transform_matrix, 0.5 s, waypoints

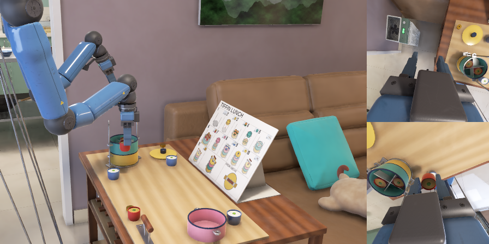R 438 -3 964, 0 0 -100, -28 -96 0, 40. L 485 381 1108, 41 16 -90, 2 -99 -17, 51. Base. Camera 3 -1484 1539, 39 87 -31, 91 -40 3
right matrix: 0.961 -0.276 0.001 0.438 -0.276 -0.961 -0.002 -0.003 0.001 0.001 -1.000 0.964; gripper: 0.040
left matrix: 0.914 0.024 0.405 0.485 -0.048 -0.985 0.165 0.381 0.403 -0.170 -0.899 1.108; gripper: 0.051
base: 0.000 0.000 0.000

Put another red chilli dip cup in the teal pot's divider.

right matrix: 0.961 -0.276 0.001 0.440 -0.276 -0.961 0.005 0.150 -0.001 -0.005 -1.000 0.972; gripper: 0.032
left matrix: 0.914 0.023 0.406 0.485 -0.048 -0.985 0.164 0.381 0.404 -0.169 -0.899 1.108
